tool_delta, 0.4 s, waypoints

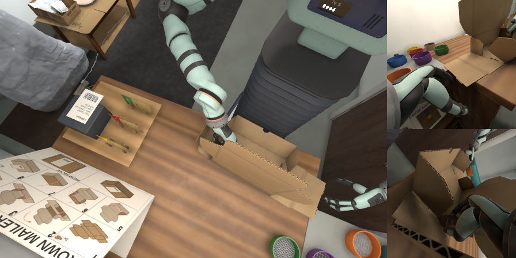R 82 631 157, -23 92 -31, 80 0 -61, 0, tips 14 32 89, 16 44 90, 5 38 51. L 446 657 21, -44 82 37, 67 3 74, 66, tips 13 0 105, 18 -78 105, 4 -79 105. Base. Camera 662, -2 94 34, 100 2 0

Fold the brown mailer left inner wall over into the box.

R505500513501502500500t504519489i504484488m500499503 L501501513500500500499t500500500i501500500m500500500 B500501500
